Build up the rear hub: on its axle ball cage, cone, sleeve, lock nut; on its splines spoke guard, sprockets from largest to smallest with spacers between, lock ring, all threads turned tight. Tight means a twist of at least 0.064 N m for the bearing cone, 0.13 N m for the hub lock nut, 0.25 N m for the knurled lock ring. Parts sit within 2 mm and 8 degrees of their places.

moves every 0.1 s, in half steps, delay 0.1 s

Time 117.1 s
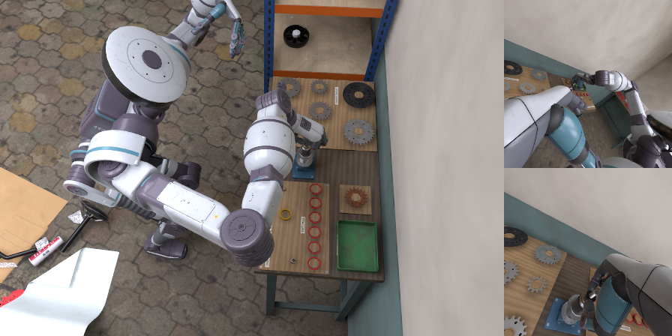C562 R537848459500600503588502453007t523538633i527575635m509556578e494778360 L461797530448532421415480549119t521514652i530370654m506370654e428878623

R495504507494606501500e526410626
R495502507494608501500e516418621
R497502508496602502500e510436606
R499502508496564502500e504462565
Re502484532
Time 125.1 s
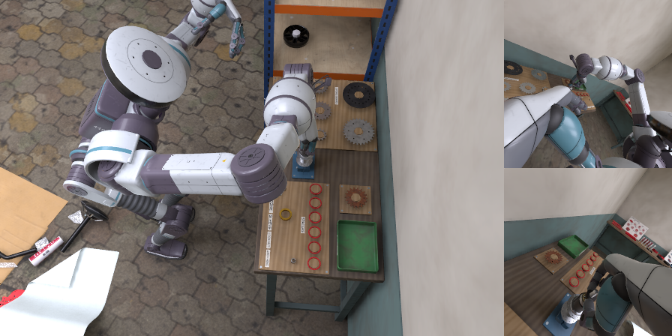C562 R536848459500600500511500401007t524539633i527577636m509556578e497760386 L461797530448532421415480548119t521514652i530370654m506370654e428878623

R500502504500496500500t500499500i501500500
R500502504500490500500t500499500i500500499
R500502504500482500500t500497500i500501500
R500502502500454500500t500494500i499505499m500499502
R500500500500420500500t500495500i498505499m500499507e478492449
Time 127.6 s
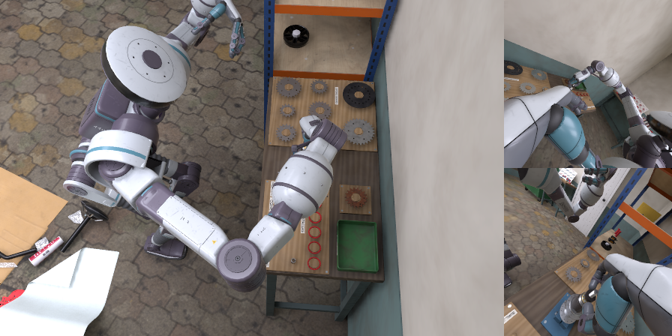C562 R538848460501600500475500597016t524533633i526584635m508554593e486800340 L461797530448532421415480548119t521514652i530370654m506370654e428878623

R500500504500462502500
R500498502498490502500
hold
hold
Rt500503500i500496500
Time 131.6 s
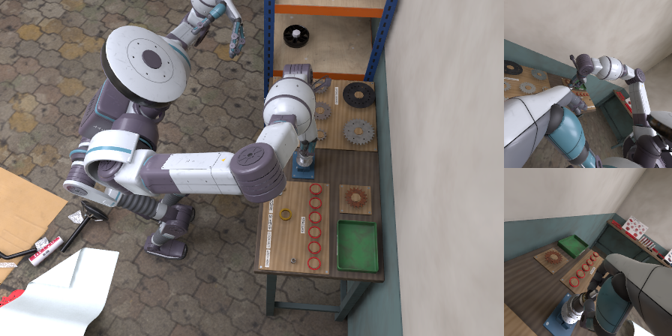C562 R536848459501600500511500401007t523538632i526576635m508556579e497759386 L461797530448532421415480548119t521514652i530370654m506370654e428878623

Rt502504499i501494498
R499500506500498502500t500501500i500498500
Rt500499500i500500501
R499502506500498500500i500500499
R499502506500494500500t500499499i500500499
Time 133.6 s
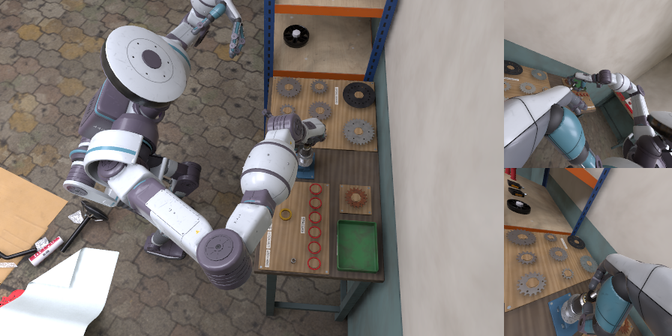C562 R537849459500600498580501560015t524533633i526584635m508554597e476778337 L461797530448531421415480548119t521514652i530370654m506370654e427878623

R504500502504432500500
R504500500502434500500
R502500500502432502500
R502500502502430502500e529556513
R502502502502424502500
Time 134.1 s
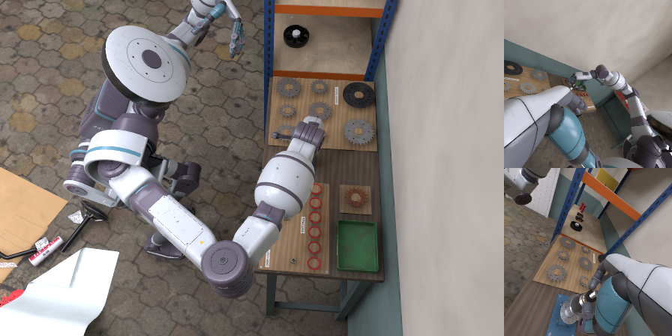C562 R538848459501600499529501596015t524533633i526584635m508554593e478790334 L461797530448532421415480548119t521514652i530370654m506370654e427878623

R502500504500420502500e546550538
R502502504500410502500
R502500504500408502500e561536568
R500502504500438504500
hold
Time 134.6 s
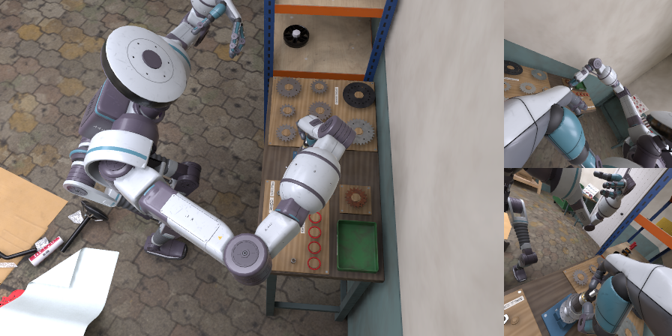C562 R538849460501600501453499588015t524533633i526584635m508554593e491803347 L461797530448532421415480548119t521514652i530370654m506370654e428878623

R498498500498496502500
hold
Rt500501500i500499500
Rt500505500i500496501
hold
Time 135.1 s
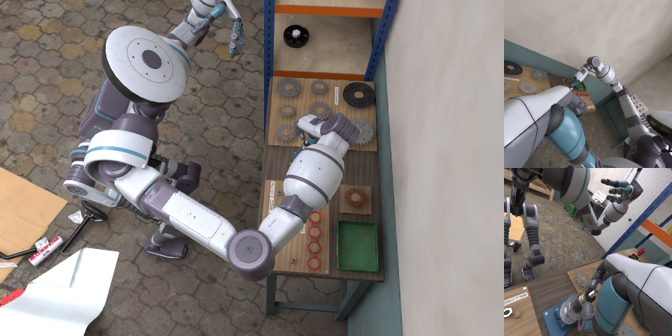C562 R538848460500600500451500587014t524534633i526583635m508554593e492803348 L461797530448531421415480548119t521514652i530370654m506370654e428878623

Ri500495500
Rt500497500i501495500
Ri501495500
Rt500498500i500499500
Rt500503499i500498499m500500499
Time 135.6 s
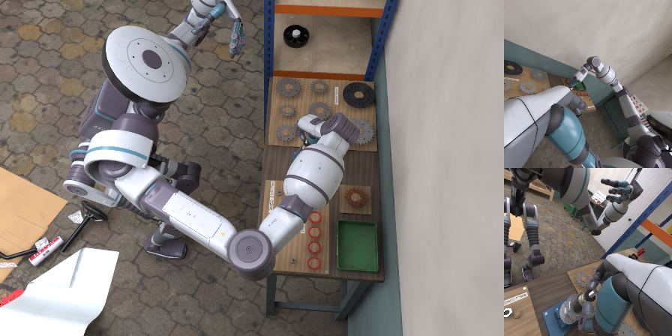C562 R538848460500600500452500587011t524534633i527577636m508554593e492803348 L461797530448531421415480548119t521514652i530370654m506370654e428878623

Rt501506498i501496497m500499496
hold
R500500500500508500500i501496499m500500496
R500500498500544500500i500496499m500500496
R500498498500580500500m500500496e448464442
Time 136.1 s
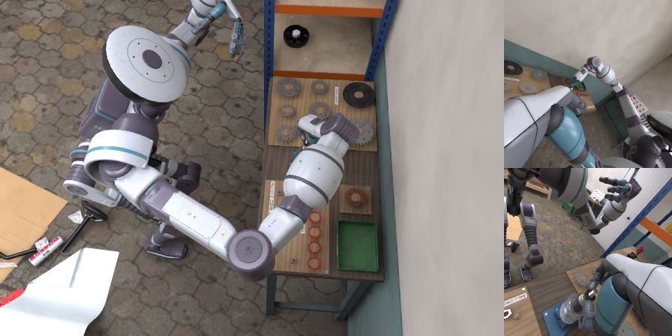C562 R538849460500600500457500590008t524536633i527576635m508554589e492803347 L461797530448531421415480548119t521514652i530370654m506370654e428878623

R498498496500590498500t500504499i500496499m500500496
R496498496502586498500t500505499i501495498m500500496
R498498498502580498500t500506498i501494497m500500496e452442464
R498498500502572498500t501507498i501493497m500500496
R496498500502568498500
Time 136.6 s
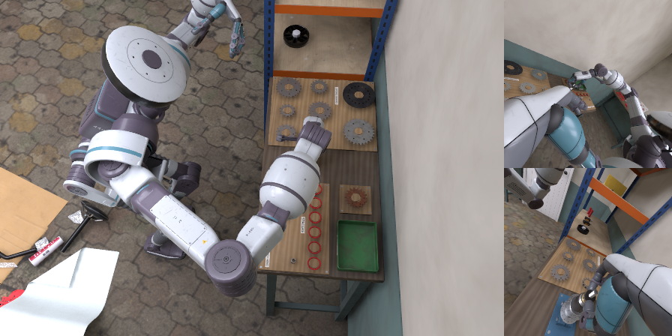C562 R538849459499600499532502595007t523537633i527575635m509554582e479791335 L461797530448531421415480548119t521514652i530370654m506370654e427878623

R496498500502568498500m500501498
R496500500500566498500t502509497i501492497m500502498e490464503
R496500502500566498500e507506505
R496500502500568498500e523538509
R496500502498578498500e542552523
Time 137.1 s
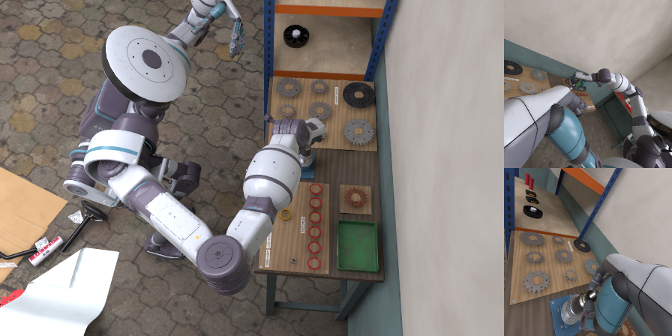C562 R538849459499600500581501559007t522538633i527575635m509556579e476783335 L461797530448531421415480548119t521514652i530370654m506370654e428878623

R496500502498586500500
R494502503498596500500
R493500505496602500500e561456594
R495500505496606500500
R495502507496608500500e563458616
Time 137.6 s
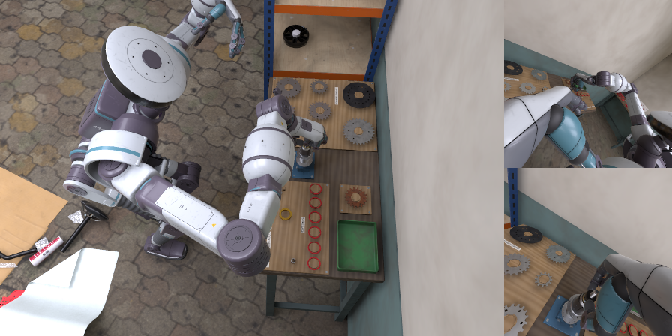C562 R537848458499600502598501479007t523538633i526575636m509556579e488785347 L461797530448532421415480548119t521514652i530370654m506370654e428878623

R495502507496608502500e548430624
R495502509494606501500e529402628
R497500510494606501500e518406625
R499500510496608504500t504507498e513430610
R499500508498582504500e511466574
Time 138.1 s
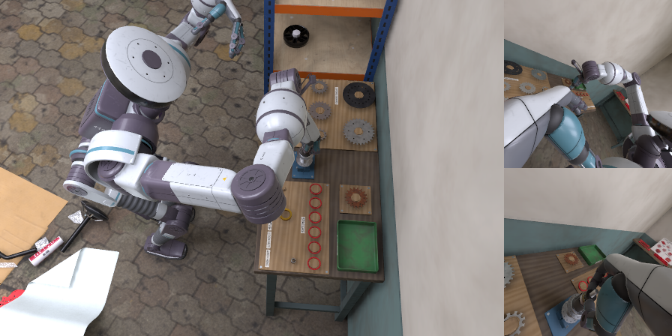C562 R536849459501600502537501407006t523539632i526576636m509556579e497768375 L461797530448532421415480549119t521514652i530370654m506370654e428878623

R501500506498538502500
hold
R499502506498500502500
R501502506
hold
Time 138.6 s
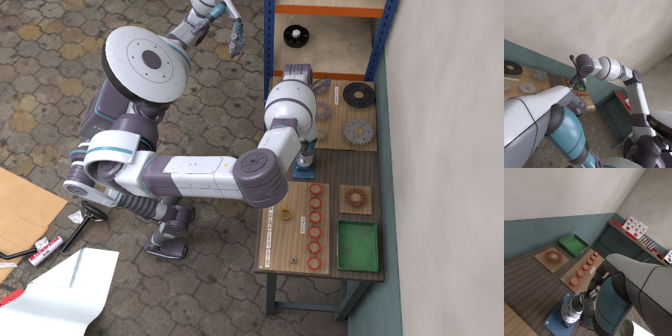C562 R536848459500600500510500401006t525540633i526577636m509556579e499763384 L461797530448532421415480548119t521514652i530370654m506370654e428878623

Rt501505498
Rt501503499i501495498
R502502504500498500500t501500500i500499500
Rt500499500i500501500
R502502504500496500500
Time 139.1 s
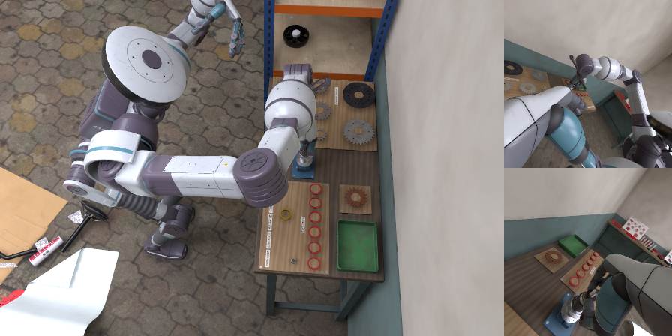C562 R536848459500600500511500401007t525539633i526578637m509556579e499763384 L461797530448532421415480548119t521514652i530370654m506370654e428878623

R500502504500490500500t500498500i500500499
R500502502500482502500t500498500i500500499
R500500500500458502500t500494500i500504499m500500501
R500500498500424500500i500505499m500499507e477490453
R500500498500404498500i500505499
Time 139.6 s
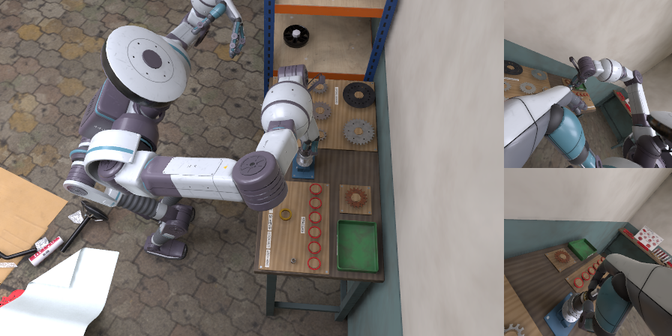C562 R536849460499600500534501406014t525535633i526582636m509556579e498763382 L461797530448531421415480548119t521514652i530370654m506370654e428878623

R500498496500396498500i500502499e462504411
R502500496500396498500i500499500m500498507e456512396
R502500496502396498500m500499508
R502500498502396500500m500499509e447536387
R504502498502396500500m500501507
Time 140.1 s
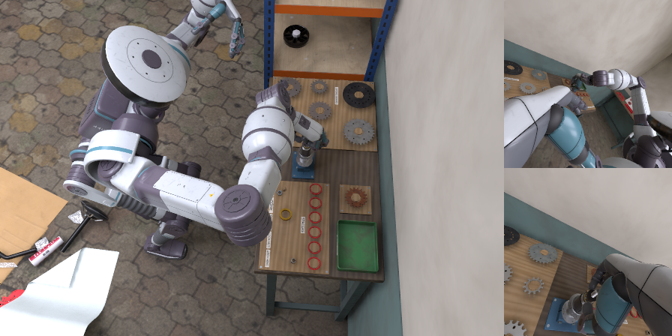C562 R537849459499600499596500472015t525533633i526584635m508553591e488765360 L461797530448531421415480548119t521514652i530370654m506370654e427878623

R504500498502402500500m500502506e449548403
R502500498504410500500e452534426
R502498500504418498500m500501499e458522443
R504498500504426498500m500500496
R504500500504430500500
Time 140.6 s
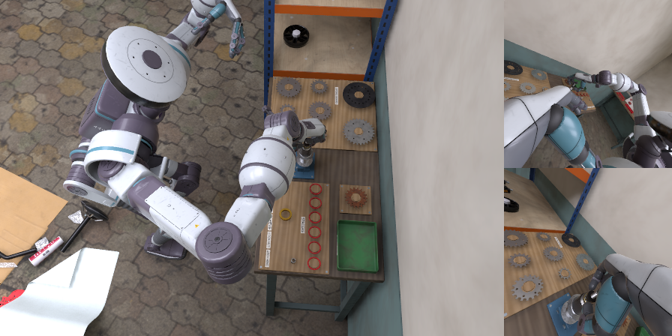C562 R537849459501600498585501552016t525533633i526584635m508555597e476773339 L461797530448531421415480548119t521514652i530370654m506370654e428878623

R504502500504432502500m500499497
R504502500502434502500
R504500500502434502500
R502500502502432502500
R502502500502428502500
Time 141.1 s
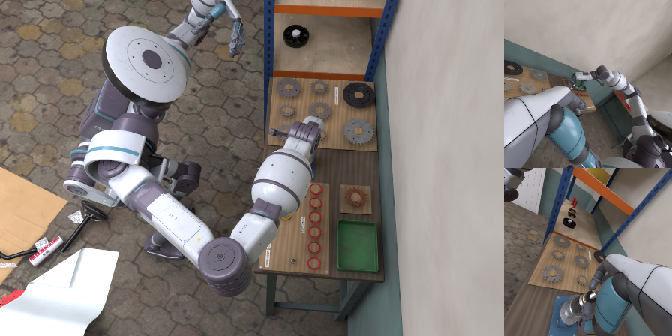C562 R538848459501600499539501592016t525532633i526584635m508554593e476785334 L461797530448532421415480548119t521514652i530370654m506370654e428878623

R502502502500424502500
R502502502500418502500e549552542
R500502504500408502500
R499500506500412502500e557532565
R500502504500446504500
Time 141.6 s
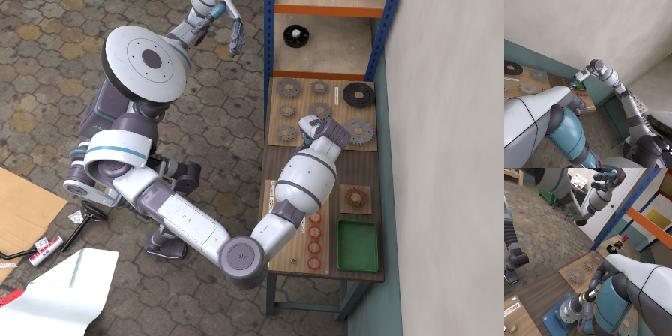C562 R538849460501600501459500591016t525532633i526584635m508554593e490802345 L461797530448532421415480548119t521514652i530370654m506370654e427878623

hold
hold
hold
R500500502t499502501i500497500
Rt499504501i500495500
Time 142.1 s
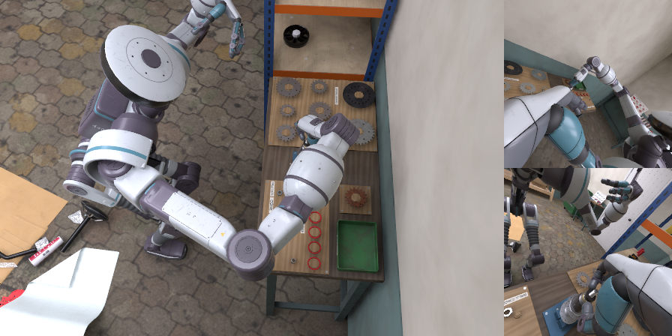C562 R538849460500600500452500587015t525533633i526583635m508554593e492803347 L461797530448531421415480548119t521514652i530370654m506370654e427878623

Ri500495500
Rt500504500i501495500
Rt500498500i500495500
Ri500495500
Rt500500499i500498499
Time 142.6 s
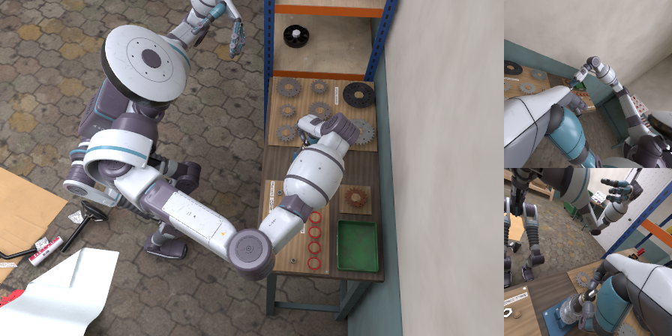C562 R538849460500600500452500587010t524535634i526577636m508554593e492803348 L461797530448531421415480548119t521514652i530370654m506370654e427878623

Rt501505498i501496497m500500497
Rt501508497i501494496m500499496
hold
R500500498500512500500t501508497i501492497m500500496
R500500498500552500500m500500496
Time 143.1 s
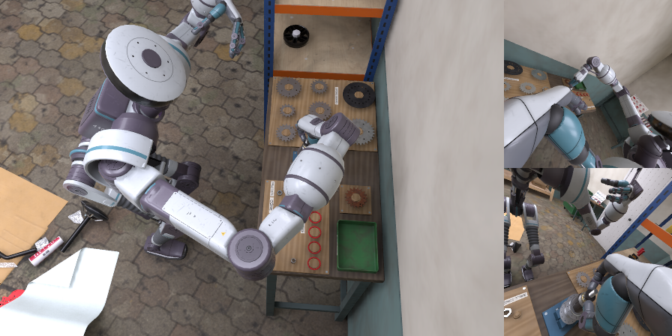C562 R538849460500600500452500588007t524536633i527575635m509553589e492803348 L461797530448531421415480548119t521514652i530370654m506370654e427878623

R500498496500586500500m500500496e445464437
R497498494500592498500m500500496
R496498496502584498500m500500496e445442453
R496498498502576498500
R496498500502572498500m500501497
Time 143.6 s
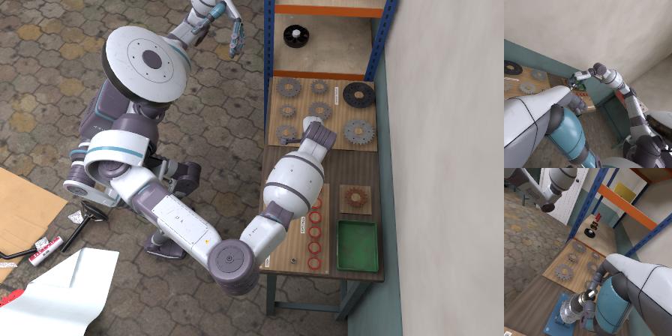C562 R538849459499600499521501598007t523537633i527575635m509554582e481793336 L461797530448531421415480548119t521514652i530370654m506370654e428878623

R494498499502568498500e469438490
R494498501502566498500e480450500
R494500501500566498500m500501498e498492502
R494500501498568498500e516530504
R496500502498570498500e531548514
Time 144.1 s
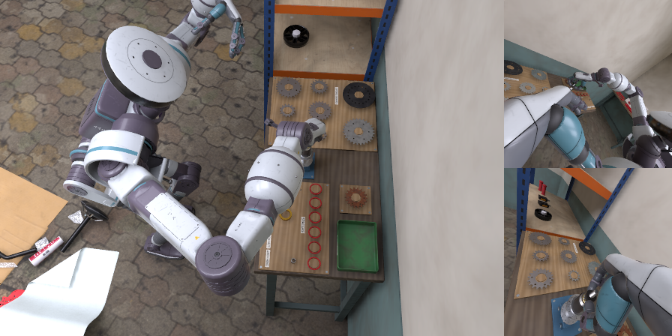C562 R538849459499600500574501567007t523537632i527575635m509555579e475782334 L461797530448531421415480548119t521514652i530370654m506370654e428878623

R496500502498578498500e539530529
R496500502500586500500
R496500504498594500500e552468571
R494500503496600500500e560456592
R493500505496606500500e564458606
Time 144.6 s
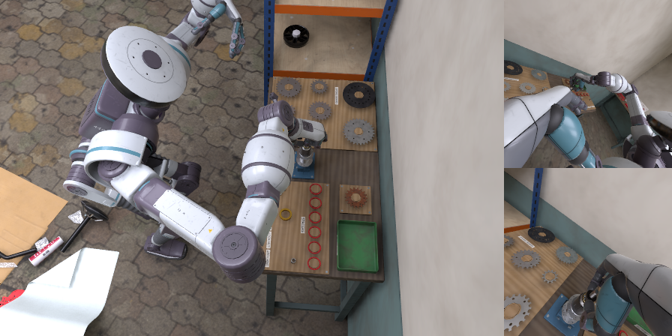C562 R537849458499600502600501496007t523538632i527575635m509555579e485786343 L461797530448532421415480548119t521514652i530370654m506370654e428878623

R495500505496608500500e561456616
R495500507496608502500e546428626
R495500507496608502500e529412626
R495500509494608501500e518412623
R497500508496606502500e513434610
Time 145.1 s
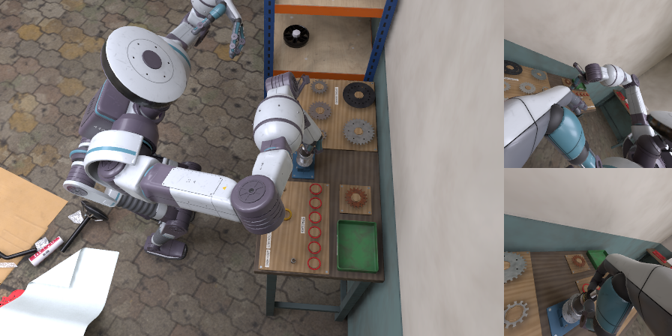C562 R536849459500600502543502410007t523538632i526576635m509555579e497767376 L461797530448532421415480549119t521514652i530370654m506370654e428878623

R499500508496576502500e509464574
R499500506496534502500t502505499e506486537
hold
hold
hold
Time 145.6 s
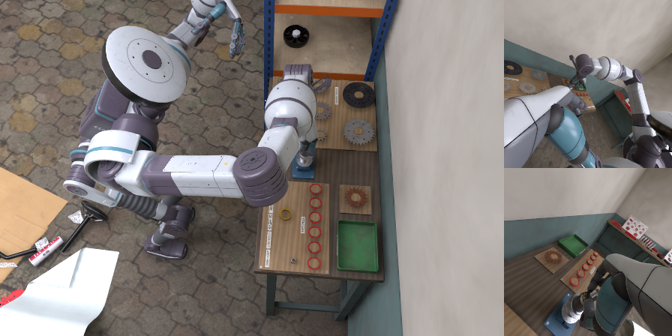C562 R536849459500600500510500401006t524539632i526576635m509555579e498762385 L461797530448532421415480548119t521514652i530370654m506370654e428878623

R499500506500498502500t501504499i501492497
Rt501502500i501496499
R500502504500498500500t500499500i500499500
R500502504500496500500i500501500
R500502504498488500500t500499500
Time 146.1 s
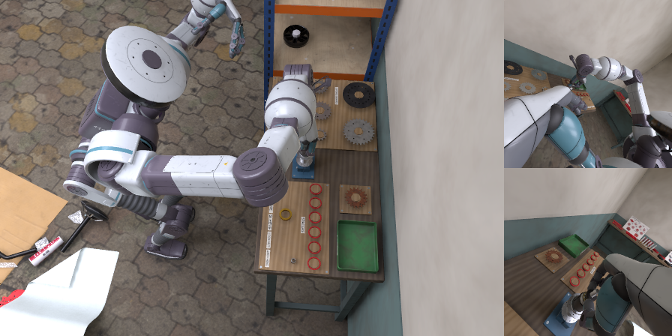C562 R536849459500600501512501401008t524538633i526578636m509555579e498762384 L461797530448532421415480548119t521514652i530370654m506370654e428878623

R500502504498474500500t500498500
R500500502500444500500t500497500i500501499
R500500498500414500500t500495500i499504499m500500502e475494441
R500500496500398500500i499505498m500499507e465494421
R500498498500394498500m500499511
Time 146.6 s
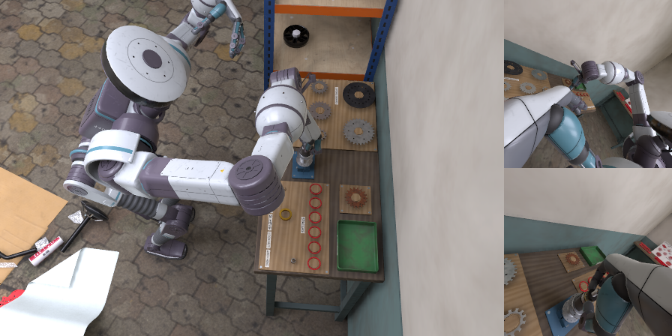C562 R537849459499600500556500417014t524534632i526582635m509555579e496762378 L461797530448531421415480548119t521514652i530370654m506370654e427878623

R500500498502394498500t500499501i500501500m500501509e466556381
R502502496502396500500m500500506
R507504495502396500500m500501507e449560381
R504500500502396498500m500501508
R500498500504404498500m500500506e448550411
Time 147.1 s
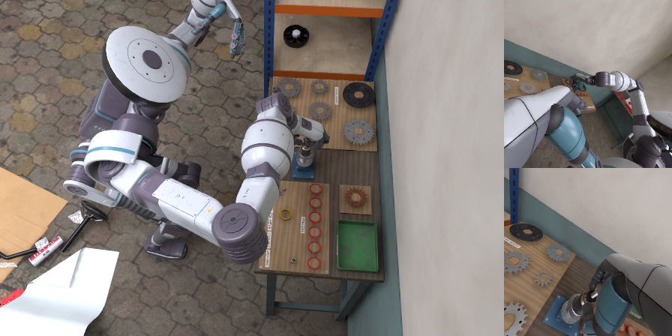C562 R537849459499600498600501498016t524533633i526584635m509555592e485772351 L461797530448531421415480548119t521514652i530370654m506370654e427878623

R502498498504412500500m500499500
R504500498504418500500m500499498e466540446
R504502500504424500500m500500497
R504500500504428500500
R502500500502430500500e500540486
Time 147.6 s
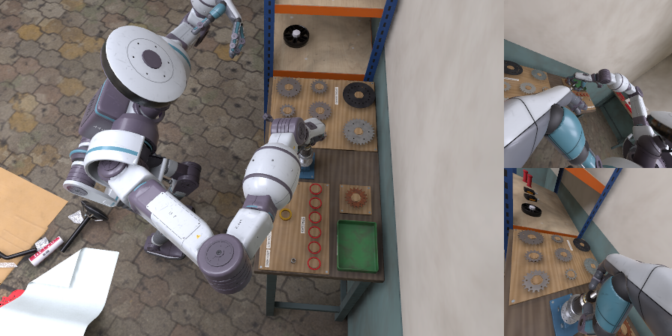C562 R537849459500600499573501568016t524533633i526584635m509554594e476782335 L461797530448531421415480548119t521514652i530370654m506370654e428878623

R502500500502432500500
R502500502502432500500
R504502502502428502500e529552513
R504502502502424502500
R502502504500420502500
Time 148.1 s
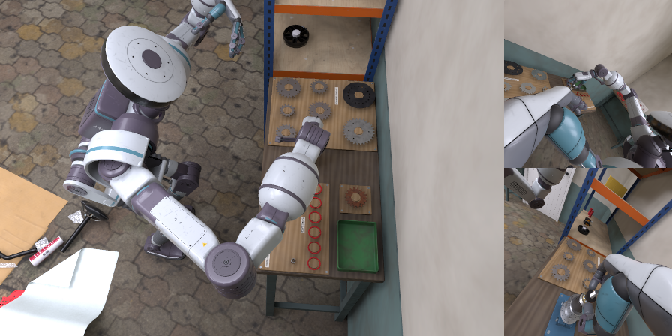C562 R538849459501600500518500598016t524533633i526584635m509555593e479794335 L461797530448532421415480548119t521514652i530370654m506370654e428878623

R500502504500410502500e556548555
R500500504500406502500
R500500504500434502500
R500502504498472502500
hold
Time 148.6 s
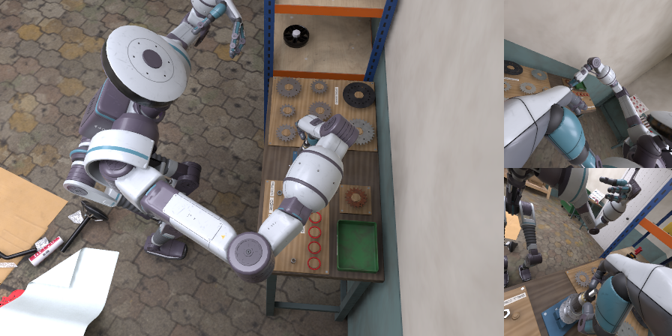C562 R538849460500600501452500588016t524533633i526584635m509555593e492806347 L461797530448531421415480548119t521514652i530370654m506370654e428878623

hold
Rt500501500i500499500
Rt500505500i500495500
hold
Ri500495500
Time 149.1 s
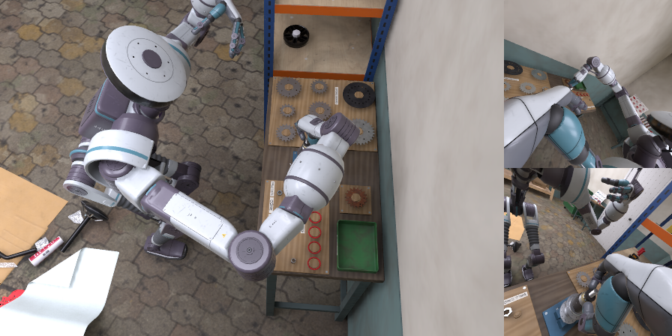C562 R538849460500600500452500587012t524535634i526581635m509555593e492805348 L461797530448531421415480548119t521514652i530370654m506370654e428878623

Rt500497500i500495500
Ri500495500
Ri501495500
Rt500501499i500499499m500500499
Rt501505498i501497498m500500497
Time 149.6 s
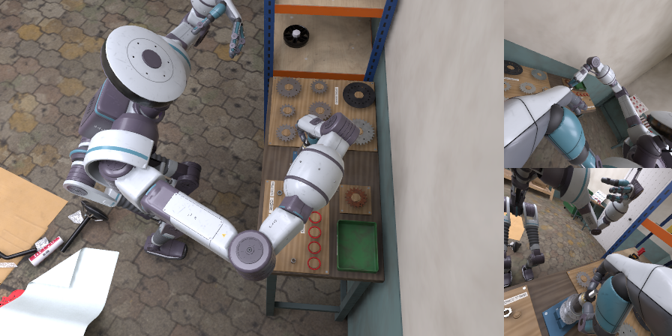C562 R538849460500600500452500588011t524533634i527575636m509555593e492805348 L461797530448531421415480548119t521514652i530370654m506370654e427878623

R500500498t501508497i501495497m500499496
R500500498500504500500t501508498i501494497m500499496
R500498498500540500500t501508498i501492497m500500496e474484467
R500498496500580500500m500500496e449466440
R498498496502592500500m500500496
